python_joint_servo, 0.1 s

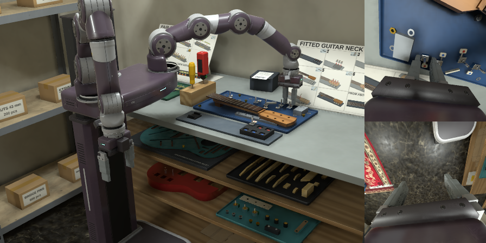R joints 32 23 26 122 0 9 -32, 301 -337 87, 0 0 -100, 0 100 0, 94. L joints 46 70 5 54 -1 51 51, 441 580 45, 0 1 -100, -99 -10 0, 26. Torso joints 745. Base. Camera 1250 -1195 767, -58 72 -39, 79 61 -5
right.servo_j([0.557, 0.407, 0.446, 2.131, 0.004, 0.159, -0.561])
right.gripper.move(0.094)
left.servo_j([0.797, 1.214, 0.093, 0.939, -0.009, 0.891, 0.881])
left.gripper.move(0.026)
torso.move(0.745)
base.move(0.000, 0.000, 0.000)

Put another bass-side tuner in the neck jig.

left.servo_j([0.797, 1.241, 0.097, 0.923, -0.010, 0.873, 0.874])
